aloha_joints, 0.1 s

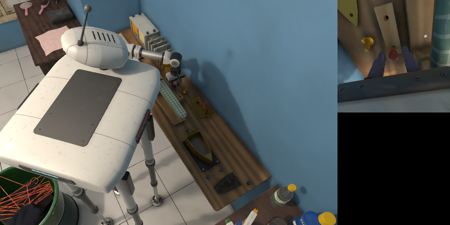R joints -37 93 93 122 89 86 49, 612 -168 88, 0 0 -100, -72 70 0, 38. Torso joints 660. Base. Camera -426 -423 1272, 56 16 -81, 28 -96 0
[-0.641, 1.625, 1.626, 2.137, 1.554, 1.496, 0.849, 0.35, 0.660, 0.000, 0.000, 0.000]

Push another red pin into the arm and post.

[-0.641, 1.625, 1.626, 2.137, 1.554, 1.496, 0.849, 0.00, 0.660, 0.000, 0.000, 0.001]
